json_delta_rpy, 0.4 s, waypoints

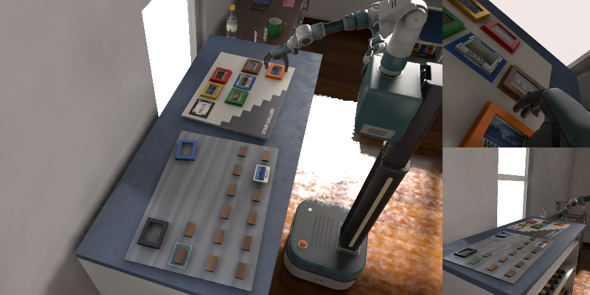R 473 -420 45, -1 0 -100, 100 -2 -1, 81, tips 15 -1 124, 24 94 125, 7 95 125, -10 41 59, -21 40 54. Base. Camera 263 1086 1144, 20 -63 -75, -95 -32 1

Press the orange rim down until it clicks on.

{"arm": {"position": {"x": 0.3, "y": 0.4, "z": -0.1}, "grip": 0.68, "thumb": {"thumb_x": 0.0, "thumb_y": 10.1, "thumb_z": 0.0}, "index": {"index_x": 0.0, "index_y": -9.7, "index_z": 0.0}, "middle": {"middle_x": 0.0, "middle_y": -8.5, "middle_z": 0.0}, "ring": {"ring_x": 0.0, "ring_y": -1.5, "ring_z": 6.7}, "little": {"little_x": -0.1, "little_y": -1.2, "little_z": 5.4}}, "base": {"forward": 0.0, "left": 0.2, "turn_left": 0.0}}
